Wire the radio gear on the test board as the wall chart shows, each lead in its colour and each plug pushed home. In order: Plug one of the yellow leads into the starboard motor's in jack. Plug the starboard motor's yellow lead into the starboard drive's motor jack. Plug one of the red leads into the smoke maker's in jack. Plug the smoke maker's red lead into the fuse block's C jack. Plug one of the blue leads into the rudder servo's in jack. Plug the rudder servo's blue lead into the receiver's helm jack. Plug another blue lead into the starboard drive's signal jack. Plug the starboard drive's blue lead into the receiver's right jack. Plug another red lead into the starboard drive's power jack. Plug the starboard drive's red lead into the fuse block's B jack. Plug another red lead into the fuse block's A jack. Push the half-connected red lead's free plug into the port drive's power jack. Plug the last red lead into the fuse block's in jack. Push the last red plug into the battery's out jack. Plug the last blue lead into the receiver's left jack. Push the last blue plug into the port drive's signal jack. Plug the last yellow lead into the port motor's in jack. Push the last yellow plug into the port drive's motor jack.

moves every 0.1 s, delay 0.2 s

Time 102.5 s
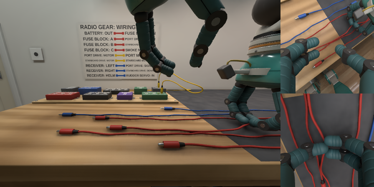C512 R562526299500600500507500600000t500493630i512504630m488504631e627454266 L517495295547582534579478443026t500522646i512479647m488479646e420451300 E500513

R500457501508500503500 L500500500
R500455502509500503500
R499454502509500503500
R499454502508500503500e502485484
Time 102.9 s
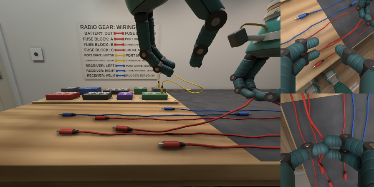C512 R560506295496599510508490599000t500493629i512504630m488504631e628445255 L516491291547582534579478443026t500522646i512479647m488479646e419448296 E500513

R499454502508500503500
R500454502508500503500
R500455502508500503500
R500455502508500503500
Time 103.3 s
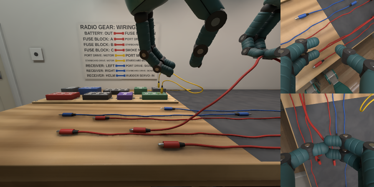C512 R560486296491597523509477597000t500493629i512503630m488504631e629439247 L516491291547582534579478443026t500522646i512479647m488479646e418448296 E500513

R499457502508500503500
R499461503507501503500
R499467503505501502500
R498473503
